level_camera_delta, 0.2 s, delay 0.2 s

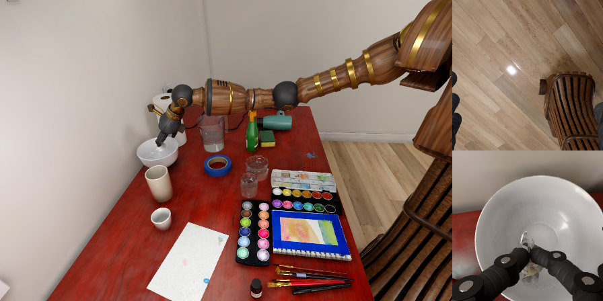R -286 462 723, -55 83 13, 23 0 97, 0, tips 0 -7 146, 23 78 145, 0 9 148, -23 78 145. L 541 269 -115, 0 100 0, -59 0 81, 126, tips 0 76 145, 23 -74 147, 0 -74 147, -23 -74 147. Camera 1338, -4 58 81, 100 6 0

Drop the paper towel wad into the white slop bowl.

R497501502500501502500t500512495i500501500m500483492r500501500 L500500500
